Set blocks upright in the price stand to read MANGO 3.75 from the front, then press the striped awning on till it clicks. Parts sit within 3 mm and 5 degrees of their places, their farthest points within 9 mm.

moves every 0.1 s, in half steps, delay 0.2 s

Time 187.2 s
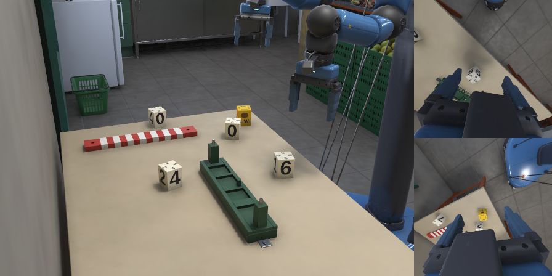C524 R542585626493599492600507501094e608554674 L570604515496600497577501436094e631557570

hold
B501502501
B505506503
B511513505
B516519507
B520525510
B524530512
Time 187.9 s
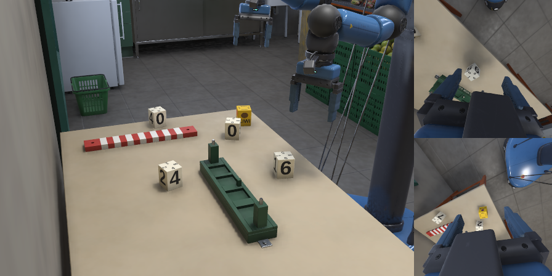C524 R541585621492599492600508502094e606554670 L570604511496600496578501437094e630557567

B528534514
R500500497 B530537515
B532540516
B533542517
B534542517
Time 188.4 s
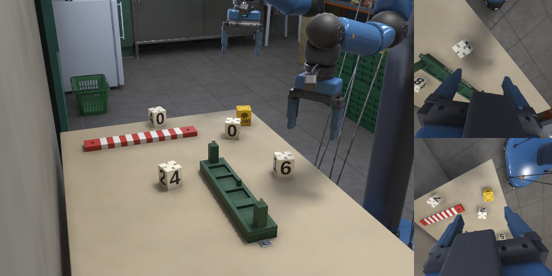C524 R529585593493599492599507508094e593554649 L564604485496600497581501441094e622557546

B534542517
B533541517
L501498502 B531540516
B529536515
B526532513
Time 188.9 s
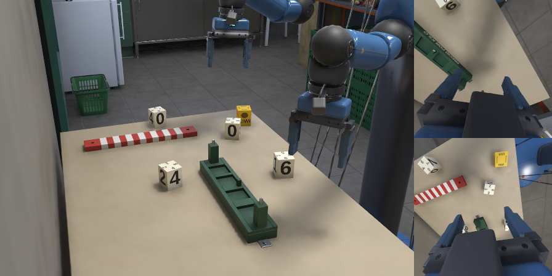C524 R518585558494599492599507514094e578554618 L560605452497600497585501447094e614557517

B522527511
B518523509
B514517507
B509511505
B504505502
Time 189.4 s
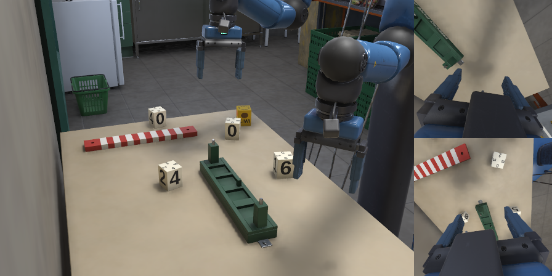C524 R512585534494599491598507519094e568554595 L558605430497600497587501451094e609557496

hold
hold
hold
hold
hold
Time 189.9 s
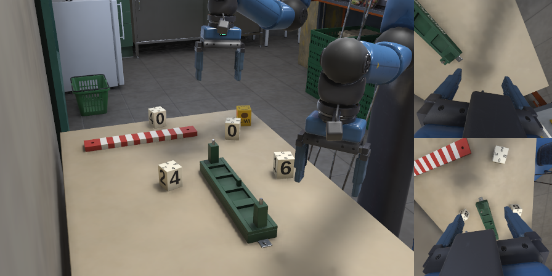C524 R511585532494599491598507519094e567554591 L558604428497600496587501451094e608557492

hold
R500508500e500508500 L500508500e500508500
R501522502e500522500 L501520502e500522500
R501532502e500534500 L501532502e500534500
R501532502e499536498 L501532502e500536500
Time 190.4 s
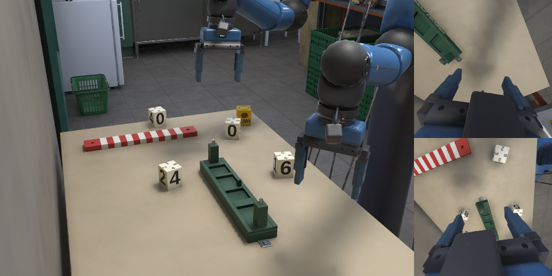C524 R511587531494599491598507519094e567554591 L558606427497600496587501451094e608557492

R500522500e500526500 L500522500e500526500
hold
hold
hold
hold
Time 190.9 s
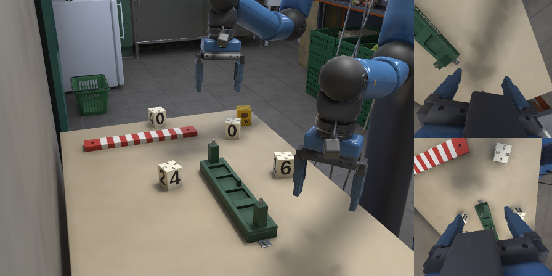C524 R511593531494599491598507519094e567562591 L558612427497600496587501451094e608565492

hold
R495502504500496500500 L498500501498498501500
R490506510500490503500 L500500503495494504500
R479512525499478508500 L498500507489484512500
R467520539499462514500 L497498513481474521480
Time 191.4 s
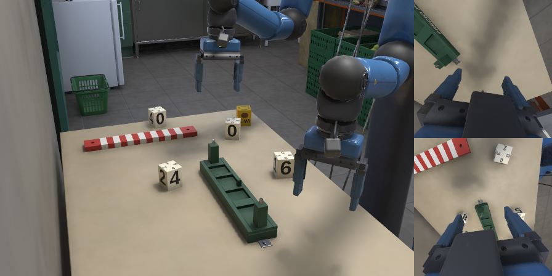C524 R510593532494599491597508521094e567561591 L558612428496600495588501452094e609564493

R456526554499450521500 L498496517477466529500
R448530566500442526480 L498494520475460536500
R445532568503438526500 L497494518479464535500
R443534567506436526500 L497496515483472529500
R442534565507438528500 L498498507490482519500
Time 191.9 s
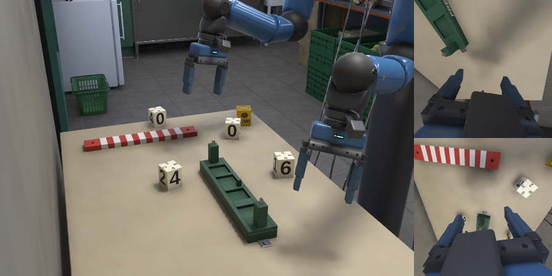C524 R499600545482597485577523560094e570564599 L557611432477593473596518478080e619568507

R442534565510440531500 L498500501495492509500
R442534565512440531500
R442532565515440531500
R443532567516440533500
R445532568516442533500 L501500502
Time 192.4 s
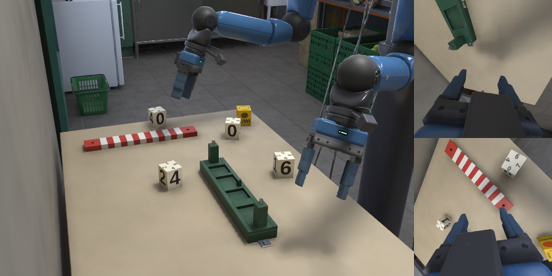C524 R482610564467592478522530593074e575566608 L557611433469588463595529488074e626568515

R443532567519444533500
R445530563521446535500
R452526555520454530500
R461522547517464525500
R477514529511478517500
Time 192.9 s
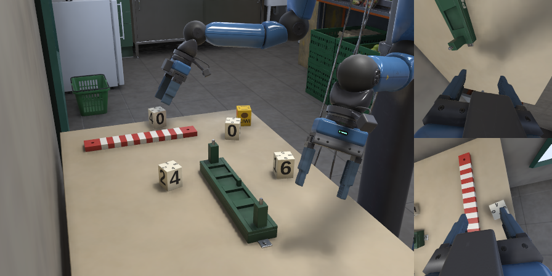C524 R467619582453583471463511592074e574567612 L557611433469588463595528488074e626568515

R490506513505488509500
R495500504
R497498500501500502500
hold
hold
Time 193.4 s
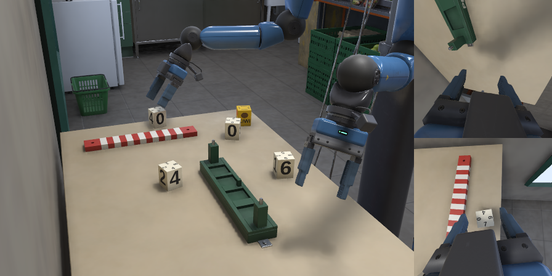C524 R462621588448580469449500586074e572566614 L557611433469588463595528488074e626568515

R500502500
R499506498
R496516498
R495528497
R492538496500502500500
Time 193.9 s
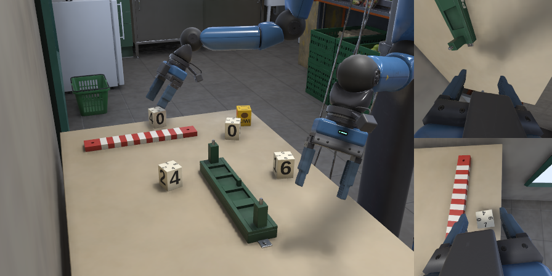C524 R462622587448580469449500586074e572566613 L557611433469588463595528488074e626568515

R495546497
R496542498
R497532500500500500460
R500520500500500500460
R503508500500500500460
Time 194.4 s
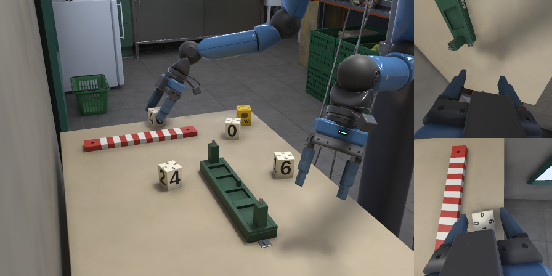C524 R460633586448580470450500586074e568565613 L557611433469588463595528488074e626568515

R500502500
R500500500
R500498500500500500471
hold
hold
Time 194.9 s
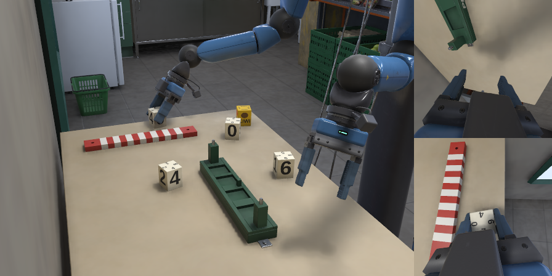C524 R460635586448580470450500586048e567565613 L557611433469588463595528488074e626568515

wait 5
R501498502
hold
hold
hold
R502490496 L500500503504500499500
R506478488500502500500 L502500509512500498500
R516456469500502497500 L504502520523500494500
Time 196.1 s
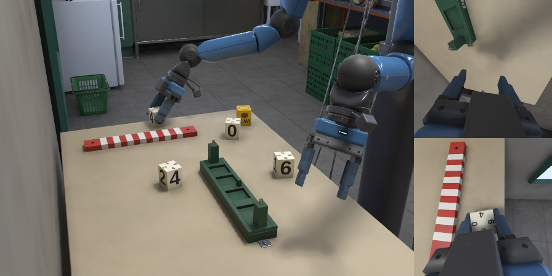C524 R460635587448580470450500586048e567565613 L557611433469588463595528488074e626568515

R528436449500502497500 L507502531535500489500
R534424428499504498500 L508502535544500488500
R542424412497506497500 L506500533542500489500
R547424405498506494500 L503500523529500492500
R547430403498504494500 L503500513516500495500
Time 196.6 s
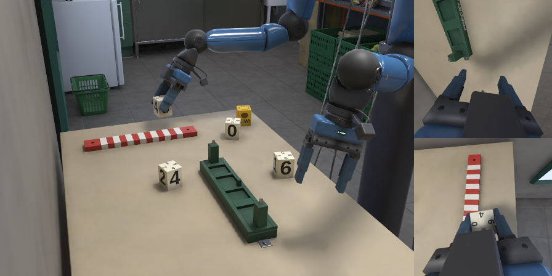C524 R467619573448581471453501588048e574566611 L558611440476597491597523496074e621568509

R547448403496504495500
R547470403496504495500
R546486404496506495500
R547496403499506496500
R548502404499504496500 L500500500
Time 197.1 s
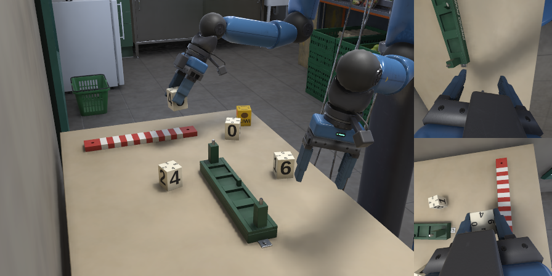C524 R480605546451582472458505590048e576567606 L558611443479598501598521498074e618568505

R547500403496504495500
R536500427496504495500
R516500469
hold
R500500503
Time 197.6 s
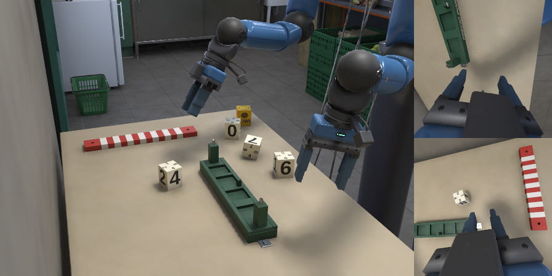C524 R492605523452584473462508592032e574565598 L558611443479598501598521498074e618568505

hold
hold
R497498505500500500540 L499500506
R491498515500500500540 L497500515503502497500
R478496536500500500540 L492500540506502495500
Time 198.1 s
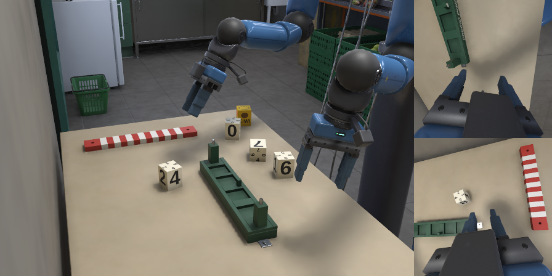C524 R492605523453584473462508592032e574565597 L558611443479598501598521498074e618568505

R461494560500500500540 L485498567511504494500
R447492581500500500529 L478498593515506493500
R440492595 L473500607518506491500
R437490600 L473500612520508489500
R436490599 L474498614520508489500
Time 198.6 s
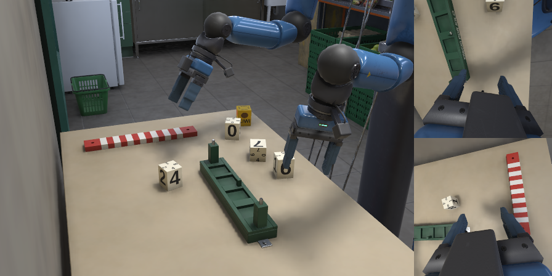C524 R482604539453584473462508592078e573565601 L554611460485598511599515496074e619568508

R436490599 L474498614520508489500
R436490599 L472500615521508491500
R437492597 L472500615521508491500
R439490596 L472502615521506491500
R447492587 L472518615522506492500
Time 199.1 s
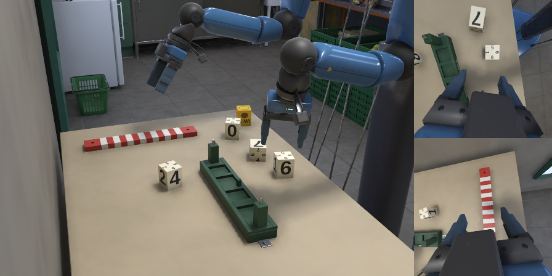C524 R464601566453584473462509592078e568565607 L547611492497596529599506490074e619568510

R456492569 L473536612522506492500
R473496543 L476548597518506493500
R488498520 L481552575515504496500
R495498507 L489540547510502497500
L493520523
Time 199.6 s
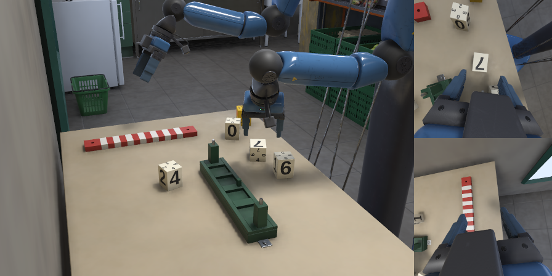C524 R452600585453584473462509592078e559562611 L540620521507589545599500485074e615568511

L496508508503500500500
R502498499
hold
hold
hold
hold
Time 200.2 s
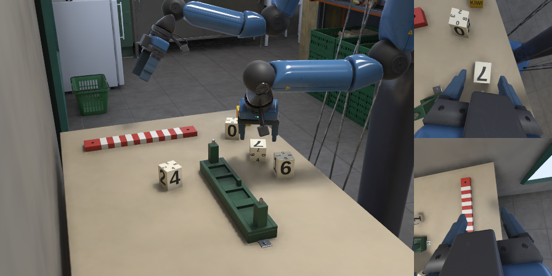C524 R452600585452584473462508592078e558562611 L538624526508587548599500484074e612567511

hold
R500500497
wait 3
L500502500
L500506500500498500500
L500516503501494502500
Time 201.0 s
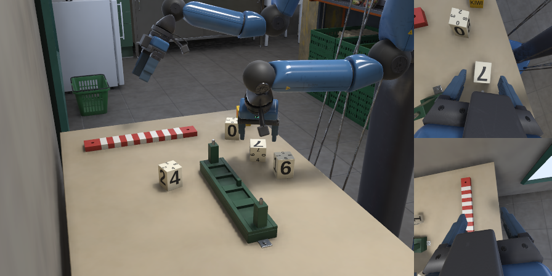C524 R452600585452584473462508592078e558562611 L538625526508587548599500484074e612567511

L501528504501492502500
L504538505500492500500
L503544503500494500500
L501540502500496500500
L500532500498498501460
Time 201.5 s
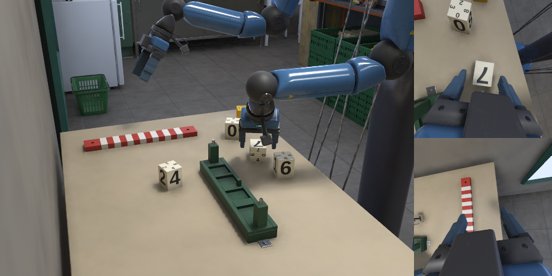C524 R452600585452584473462508592078e558562611 L539632527505587549599500490074e613567511

L500520500498498501460
L500510500500500500460
L500502500500500500467
L500500500
hold
